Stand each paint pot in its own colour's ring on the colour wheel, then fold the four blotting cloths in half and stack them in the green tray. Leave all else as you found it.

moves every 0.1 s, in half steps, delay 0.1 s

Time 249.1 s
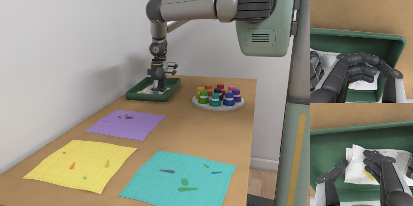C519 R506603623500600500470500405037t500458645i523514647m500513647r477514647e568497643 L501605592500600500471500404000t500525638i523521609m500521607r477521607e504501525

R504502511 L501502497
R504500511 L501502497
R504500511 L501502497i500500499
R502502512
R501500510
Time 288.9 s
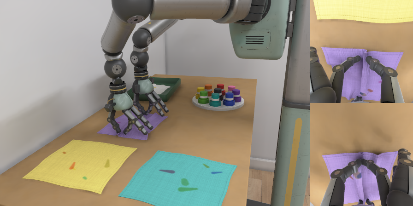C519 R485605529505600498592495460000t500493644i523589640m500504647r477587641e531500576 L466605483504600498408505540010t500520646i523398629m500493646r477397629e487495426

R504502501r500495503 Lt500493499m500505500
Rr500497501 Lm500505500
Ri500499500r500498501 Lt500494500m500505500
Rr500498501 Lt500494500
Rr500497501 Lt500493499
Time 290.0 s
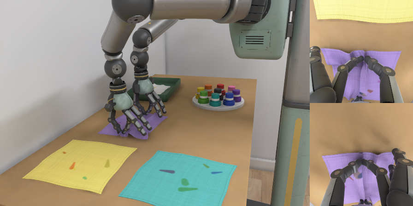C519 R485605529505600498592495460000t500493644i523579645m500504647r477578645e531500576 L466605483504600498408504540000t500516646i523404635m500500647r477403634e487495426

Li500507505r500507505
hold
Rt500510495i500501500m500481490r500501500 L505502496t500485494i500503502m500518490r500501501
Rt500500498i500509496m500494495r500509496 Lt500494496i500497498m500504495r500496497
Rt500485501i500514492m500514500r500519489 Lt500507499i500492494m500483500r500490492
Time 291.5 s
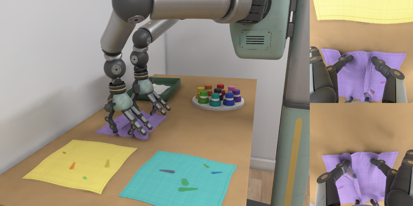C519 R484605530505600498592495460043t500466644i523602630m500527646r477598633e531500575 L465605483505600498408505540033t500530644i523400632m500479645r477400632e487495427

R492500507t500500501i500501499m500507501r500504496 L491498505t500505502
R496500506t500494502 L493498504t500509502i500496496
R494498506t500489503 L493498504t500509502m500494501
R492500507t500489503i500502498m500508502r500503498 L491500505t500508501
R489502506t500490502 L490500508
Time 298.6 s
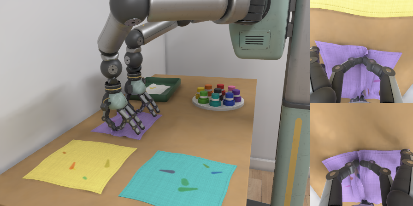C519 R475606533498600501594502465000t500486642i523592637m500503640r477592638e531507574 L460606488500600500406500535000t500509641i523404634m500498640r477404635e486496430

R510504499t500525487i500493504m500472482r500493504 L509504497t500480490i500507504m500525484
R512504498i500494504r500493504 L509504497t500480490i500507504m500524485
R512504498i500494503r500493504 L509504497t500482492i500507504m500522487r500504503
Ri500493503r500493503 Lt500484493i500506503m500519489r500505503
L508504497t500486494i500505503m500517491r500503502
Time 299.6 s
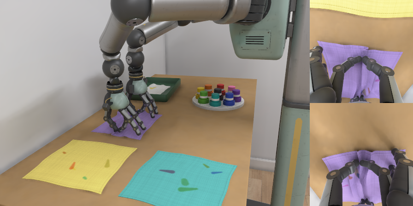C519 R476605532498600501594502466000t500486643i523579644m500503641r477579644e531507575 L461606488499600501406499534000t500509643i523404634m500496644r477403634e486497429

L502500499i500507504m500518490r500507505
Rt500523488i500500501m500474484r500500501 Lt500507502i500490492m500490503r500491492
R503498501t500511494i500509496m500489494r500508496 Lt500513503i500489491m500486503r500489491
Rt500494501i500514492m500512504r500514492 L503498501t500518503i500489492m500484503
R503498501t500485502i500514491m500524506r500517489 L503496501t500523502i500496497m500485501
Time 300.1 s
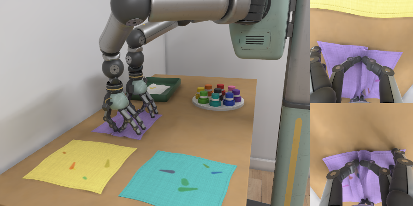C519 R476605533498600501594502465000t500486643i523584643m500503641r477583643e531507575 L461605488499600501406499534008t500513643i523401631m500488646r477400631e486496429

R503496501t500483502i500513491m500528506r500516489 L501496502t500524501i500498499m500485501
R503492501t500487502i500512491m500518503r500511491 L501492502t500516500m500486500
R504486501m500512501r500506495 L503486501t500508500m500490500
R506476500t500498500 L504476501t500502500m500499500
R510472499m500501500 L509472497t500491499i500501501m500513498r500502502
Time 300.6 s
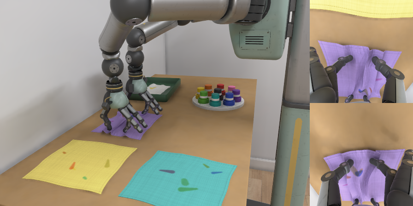C519 R476603532498600501594502465043t500470645i523602630m500530647r477602630e531506576 L461604488500600501406499535050t500537645i523397629m500469646r477398629e486495428

R521478493m500497500e499478504 L520478491t500480495i500504503m500530491r500504503
R530486490e498478507 L530486488t500499500i500500499m500499500r500499500
R536494488499500498500e501490508 L533492487t500501501i500499499
R538498487 L535496484497500499500t500503502m500486504
R538498487m500499500 L535498484t500501501m500493502
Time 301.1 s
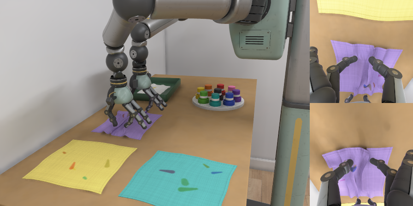C519 R482600530499600501594502465041t500470645i523602629m500529647r477603629e531502579 L467600485499600501406499534036t500530644i523398629m500476646r477397629e489494423

R536500488 L535500484
R536502488499500498500e500488500 L535502484
R534506488e499484496 L531506485
R525514492 L522516490
R514522497 L511522496
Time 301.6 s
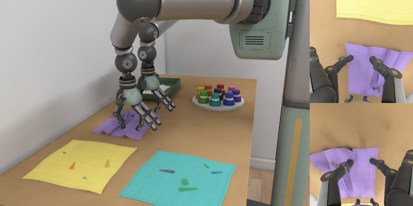C519 R491601526499600501594501465040t500470645i523602629m500528647r477603629e531500581 L475601481500600500406500535040t500530645i523398629m500472647r477397629e492496418

R506520500 L504520501
R503512501 L503512501
R503504501
hold
hold
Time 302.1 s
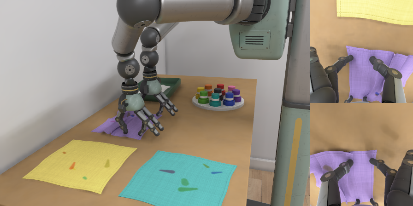C519 R492605526500600500594500465040t500470645i523602629m500528647r477603629e531502580 L475605481500600500406500535040t500530645i523398629m500472647r477397629e491497418

L503498501
R503496501
R503492501 L503492501
R506486500 L506488500
R512484498 L513488496
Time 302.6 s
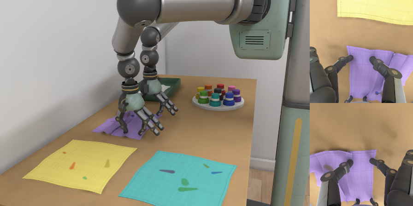C519 R492603526500600500594500465040t500470645i523602629m500528647r477603629e531501581 L476604481500600500406500535040t500530645i523398629m500472647r477397629e491497418

R520486496499500498500 L521490493499500498500
R527492491 L525494492
R528496490499500498500 L525498492499500498500
R531500492499500498500 L525500492499500496500
R529502492 L525500492e502494499
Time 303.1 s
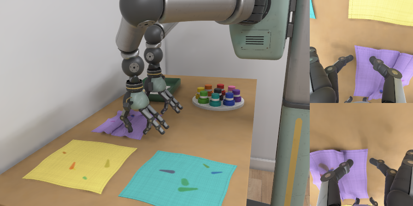C519 R498602524501600500594499465040t500470645i523602629m500528647r477603629e532501582 L481603478502600499406502535040t500530645i523398629m500472647r477397629e493497415

R525508494497500499500 L523504492e502498499
R520512496 L520506496
R510514499 L511510496
R504510499 L504508499
hold
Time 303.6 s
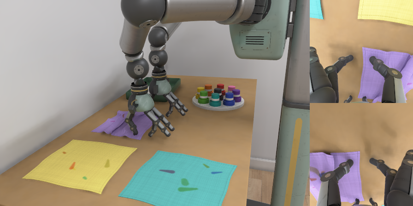C519 R502605523502600499594498465040t500470645i523602629m500528647r477603629e532503583 L485605477503600499406503535040t500530645i523398629m500472647r477397629e494497414

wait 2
R503500501
R503502501 L503500501
L503502501
R504502501 L504504501
hold
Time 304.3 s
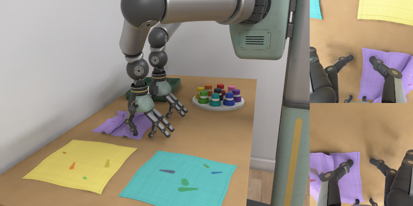C519 R502605523502600499594498465040t500470645i523602629m500528647r477603629e532504583 L485605477502600499406502535040t500529645i523398629m500472647r477397629e494497414

hold
hold
R504502501 L506502500
R508502499 L510502499
R514502497 L513502496
R520502496 L519502494t500499500
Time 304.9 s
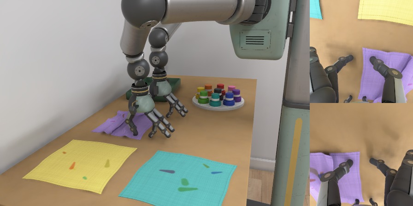C519 R502605522501600499594499465042t500469645i523602629m500528647r477603629e532504583 L485605477502600499406502534041t500531645i523398629m500472647r477397629e494498414

R525502494 L525502492
R527502493t500504500 L527502491t500496500
R527500493t500505500 L526502489t500495499
R525502494t500506500 L526502489
R525502494 L527502491t500494499
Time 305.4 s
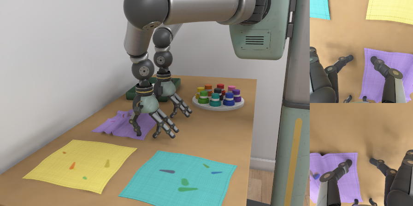C519 R507605521501600499594499465042t500468645i523602629m500528647r477603629e532504583 L490605475502600500406502535043t500532645i523398629m500472647r477397629e496498411

R525502494 L527500491
R525502494t500506500 L524502490
R525500494 L524502490t500495500
R525502494t500506499 L525502492
R525502494 L525502492t500496499
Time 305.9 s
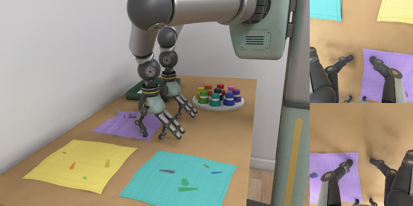C519 R512605519501600499594499465040t500471646i523602629m500528647r477603629e532505584 L495605473502600500406502535040t500530645i523398629m500472647r477397629e498499408

R525502494 L526502489t500496499
R525500494 L526502489
R525500494t500503499 L524502490
R521500495 L523502492
R518500496t500501500 L521502493
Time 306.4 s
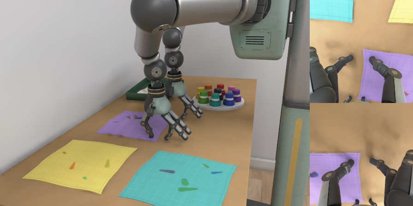C519 R518605517501600499594498465037t500473645i523602629m500528647r477603629e532506583 L500605471502600499406502535039t500529645i523398629m500472647r477397629e500500406

R512502498 L517502494
R508502497t500499500 Lt500498500
hold
hold
R504502501t500500499 L506502498
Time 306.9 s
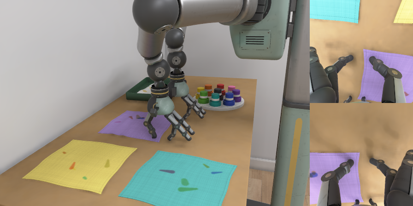C519 R520605517501600499594499465039t500471645i523602629m500528647r477603629e532506583 L502605470502600499406502535039t500529645i523398629m500472647r477397629e501500405

R504500501t500501500m500499500 L506500498t500497500m500501500
R503490501t500501500 L506492498
R501478502 L502480499
R482476508 L484474510t500499500
R461480517t500500501 L463480521t500501500
R447490524501502502500e498482501 L446490529501502502500t500502500
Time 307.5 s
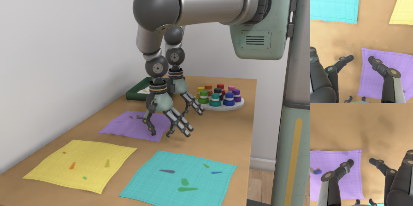C519 R516601518502600499594498465038t500472645i523602629m500527647r477603629e532503584 L498601471502600499406503535036t500527645i523398629m500473647r477397629e500499407

R441498526e496470493 L441496531
R439500525501502502500e496470489 L440500529501502502500
R441500524501502504500 L442500528501502502500
R443502526 L446500527501502502500
R444502523501502502500 L446500529499502504500
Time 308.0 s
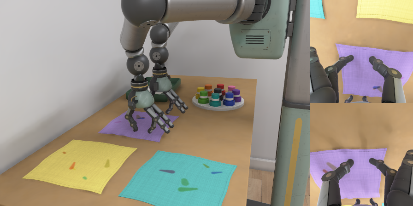C519 R499601525500600500593500464038t500472645i523602629m500527647r477603629e532498583 L482602479501600500407501536038t500529645i523398629m500473647r477397629e493497415

R452500520 L453500524
R467500515 L466500518
R484500508 L484498510
R497498503
hold
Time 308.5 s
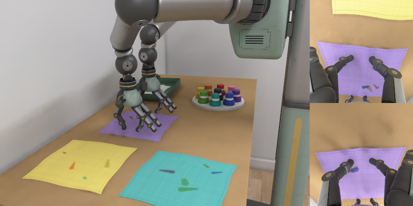C519 R491602528500600500593500463038t500472645i523602629m500527647r477603629e531498581 L474602483500600499407500537038t500529645i523398629m500473647r477397629e490497420

L503498501
hold
hold
R501502502 L500502500
R499506503 L501504502
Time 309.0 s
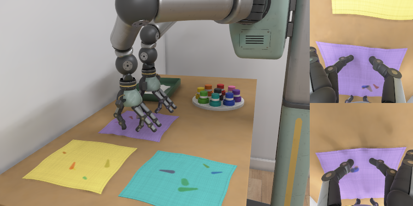C519 R490602528500600500593500463038t500472645i523602629m500527647r477603629e531498581 L473602483500600499407500537038t500529645i523398629m500473647r477397629e490497421

R499510503 L501508502
R499512503 L501510502
R499512503 L503510501
R501510502 L503506501
Le497494505
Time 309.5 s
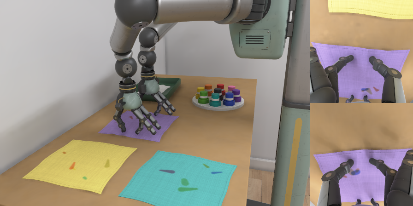C519 R489605529500600500593500463038t500472645i523602629m500528647r477603629e531500580 L473605484500600499407500537038t500529645i523398629m500473647r477397629e489498421

Rt500499500
hold
hold
Rt500500499m500499500 L502500499
L502502499
L503502501
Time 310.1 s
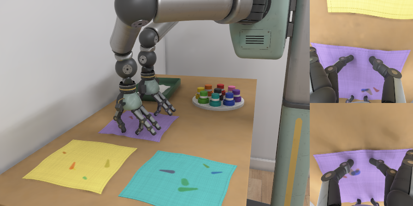C519 R489605529500600500593500463038t500471645i523602629m500527646r477603629e531501580 L473605483500600499407500537038t500529645i523398629m500473647r477397629e489497422

L503502501
R503502501 L503504501
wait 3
R504502501t500502500m500497500 L504502499t500497500m500503500
R506502500t500506500m500493500 L506502498t500493500m500507500
R508502499t500509500m500490500 L508502497t500490500m500510500
R508502499t500511500m500489500 L508502497t500488500m500512500
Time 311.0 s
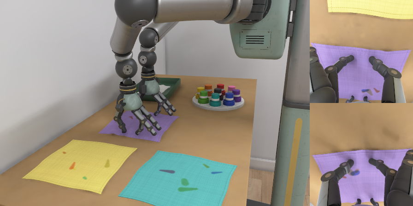C519 R490605528500600500593500463033t500474644i523602629m500525646r477603629e531501580 L474605483500600499407500537033t500526645i523398629m500475647r477397629e489497422

R508502499t500506500m500495500 L508502499t500494498m500509497r500501501
R506504500t500511496i500499501m500481493r500497503 L506504500t500483493i500505504m500527488r500505504
R506504500t500522490i500496504m500465482r500494505 L508502499t500473486i500506505m500539477r500506505
R510502499t500529485i500493506m500459474r500494505 L509500497t500473486i500506505m500535478r500506505
R512498498t500524488i500493506m500472482r500494505 L509498497i500506505m500528483r500506505
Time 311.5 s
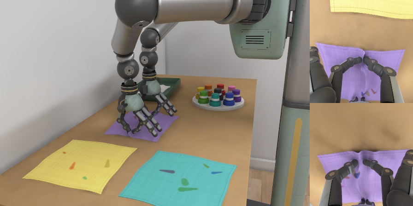C519 R491606528500600500593500463000t500488641i523600632m500501639r477599632e531501581 L475606483500600499407500537000t500512642i523402633m500495640r477402633e490498421

R511500496t500521490i500493505m500477486r500494505 L509500497t500478489i500506505m500527484r500506505
R509502497t500519491i500493505m500479488r500493505 L508502499t500479490i500507505m500525485r500507505
Rt500517492m500482490r500493505 L506504500t500480491i500506504m500523487r500506504
R508502499t500514494i500494504m500485493r500494504 Lt500482492m500521489
Rt500512496i500495503m500489496r500495503 L506506500t500484493i500504502m500519491r500504502
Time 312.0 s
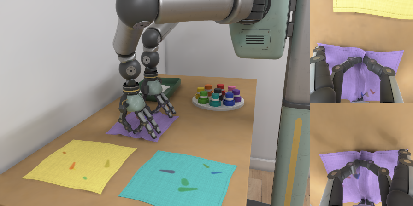C519 R492605528499600500593501463000t500489642i523590639m500501640r477590639e531501581 L476606482499600500407499537000t500512643i523411640m500495641r477411640e490498420

Rt500510497m500493498 Lt500486494i500504502m500516492r500504502
Rt500508497i500497502m500497499r500497501 Lt500487495i500504502m500514494r500504502
Rt500506498i500497502m500500501r500497501 Lt500489496i500505502m500511496r500505502
Rt500504499i500498501m500502502r500496502 Lt500490496i500505502m500509496r500505502
Rt500502500i500501499m500504503r500496502 Lt500491497i500505502m500508497r500505502
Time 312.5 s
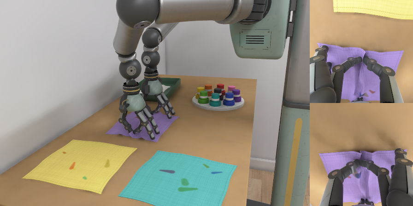C519 R493605528499600500593501463000t500489643i523584643m500501641r477583643e532501581 L476606482499600500407499537000t500512643i523418643m500495642r477418643e490498420

Rt500501500i500504498m500505503r500500499 Lt500492497i500504502m500506498r500504502
Ri500504497m500506503r500503498 L504506499t500491497m500508497
R504502499t500495501i500507495m500512504r500510494 L504504499m500509496
Rt500488501i500506496m500519504r500516490 L504502499t500490496
R503500501t500484501i500516488m500522504r500514491 Lm500510496
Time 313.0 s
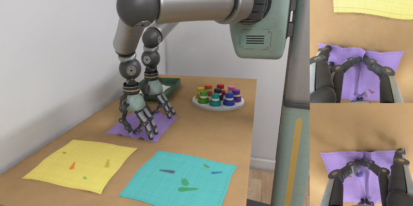C519 R493605527499600500593501463002t500487644i523587641m500507644r477587640e532501581 L476606482499600500407499537000t500512644i523422645m500495642r477422645e490498420

R503496501t500485501i500514489m500517502r500510493 L506502500499500498500
R503492501t500486501i500509493m500511501r500507494
R503488501t500493500
R503478501t500499500i500503497m500501500
R501472497m500499500
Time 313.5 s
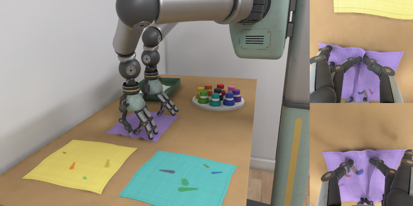C519 R493604527500600500593500463040t500470645i523601631m500528647r477602630e532499582 L476606482500600500407500537000t500512644i523423645m500495643r477422645e490498420

R500476487501500502500t500502500m500498500
R499486479 Lt500489496
R495492474501500502500
R495498474
R497500480501500502500
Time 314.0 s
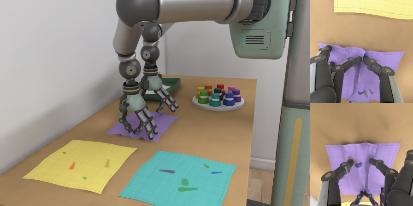C519 R492599523498600501593502463037t500472645i523603629m500526647r477603629e531498577 L476606482500600500407500537000t500512644i523423645m500495643r477422645e490498420

R500500487 Lm500511496
R500498494
R502498499
Lt500488495m500511495
hold
R504498501
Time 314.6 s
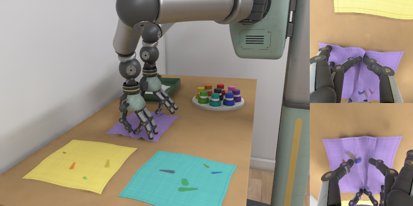C519 R491599520498600501593502463036t500472645i523603629m500526647r477603629e531498575 L476606482500600500407500537000t500512644i523423645m500495643r477422645e490498420

R512498498
R520498497
R530500496
R540500495499502498500
R546498493499502496500
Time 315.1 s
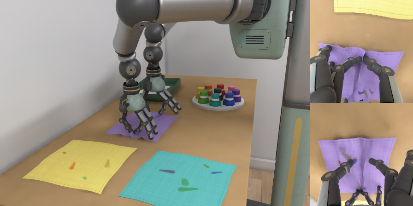C519 R497600519498600501593502462036t500472645i523603629m500526647r477603629e531498577 L476606482500600500407500537000t500512644i523423645m500495643r477422645e490498420

R546498491499502496500
R546498491497504497500
R548498492
R548498492499502498500
R548500492499502496500
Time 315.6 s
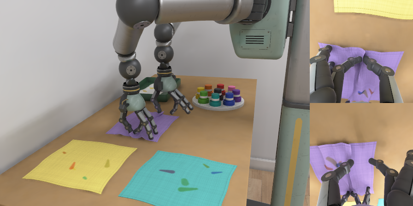C519 R509599516501600499592499460036t500472645i523603629m500526647r477603629e531500581 L476606482500600500407500537000t500512644i523423645m500495643r477422645e490498420

R546500491
R542504492499502498500
R532516494
R520526497
R510524499
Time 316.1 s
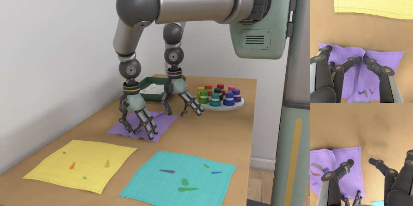C519 R518603515502600499591497459036t500472645i523603629m500526647r477603629e532503581 L476606482500600500407500537000t500512644i523423645m500495643r477422645e490498420

R504516501
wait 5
R501500502
hold
hold
hold
hold
Rt500499501
R502502499
hold
hold
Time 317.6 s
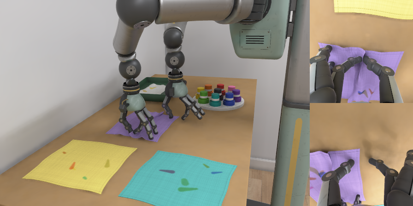C519 R518605515502600499591498459035t500473645i523603629m500526647r477603629e532505581 L476606482500600500407500537000t500512644i523423645m500495643r477422645e490498420

R504500499
R506500498
R509500497
R517502494
R520502491
R522500490
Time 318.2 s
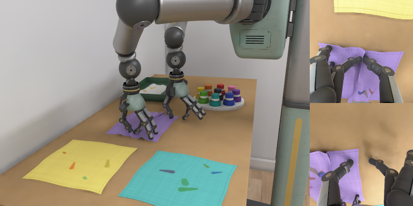C519 R520605514502600499591498459039t500469646i523603629m500526647r477603629e532505580 L476606482500600500407500537000t500512644i523423645m500495643r477422645e490498420

R522500490
R522502490t500504499
R522500490t500504499
R522500490t500505499
R520500491
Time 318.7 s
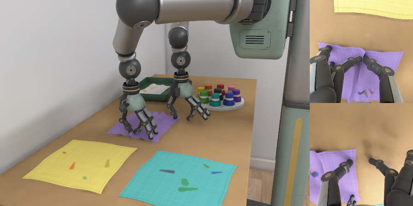C519 R524605512502600499591498459037t500471645i523603629m500526647r477603629e531506579 L476606482500600500407500537000t500512644i523423645m500495643r477422645e490498420

R518500492t500504499
R516500492
R515500495
R512500498
R506500500
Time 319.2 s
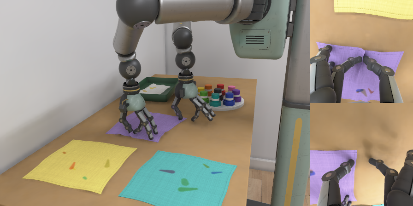C519 R528605509502600499591497459035t500473645i523603629m500526647r477603629e531506578 L476606482500600500407500537000t500512644i523423645m500495643r477422645e490498420

hold
Rt500501500
hold
R503496501
R501484502
R489476506t500499500
R469480515501500502500
